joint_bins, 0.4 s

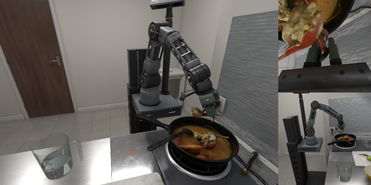R joints -14 10 116 30 42 113, 463 164 180, 16 38 -91, -87 48 4, 19. Torso joints 528. Camera 913 -265 503, -90 20 -39, 22 97 -2

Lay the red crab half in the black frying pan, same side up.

128 140 133 148 120 132 43 128
